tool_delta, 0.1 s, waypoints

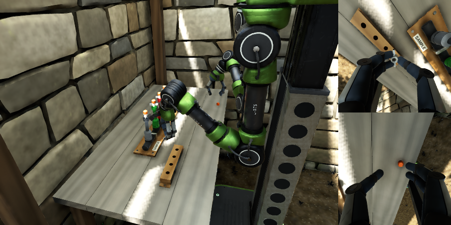R 273 593 1272, -1 100 0, 100 1 -2, 48, tips 0 -33 146, 12 32 147, -12 32 147. L -31 546 762, 0 100 -3, -45 2 89, 5, tips 0 13 145, 12 -11 146, -12 -7 146. Base. Camera 1476, -2 50 87, 100 5 0

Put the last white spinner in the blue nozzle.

R490517538499500500499t500500500i500500500m500501500 L435587471500500536495t500494498i500508497m500505498 B500500500
